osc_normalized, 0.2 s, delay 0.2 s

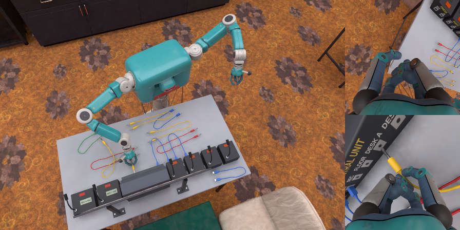R 428 -462 33, 52 -12 -84, -82 19 -54, 0, tips 0 17 96, 7 0 121, 0 -15 72, -8 0 121. L 361 415 293, 38 -17 -91, 82 -38 42, 0, tips 0 -17 97, 12 0 123, 0 15 72, -12 0 123. Base. Camera 960 -478 1659, -39 25 -88, 51 86 1

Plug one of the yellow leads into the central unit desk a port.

[0.024, -0.007, -0.005, 0.000, 0.000, 0.000, 1.00, 0.000, 0.000, 0.000, 0.000, 0.000, 0.000, 0.000, 0.000, 0.000, 0.000, 0.000, 0.000, 0.000, 0.000, 0.000, 0.000, 0.000, 0.000, 1.00, 0.000, 0.000, 0.000, 0.000, 0.000, 0.000, 0.000, 0.000, 0.000, 0.000, 0.000, 0.000, 0.000, 0.000, 0.000]
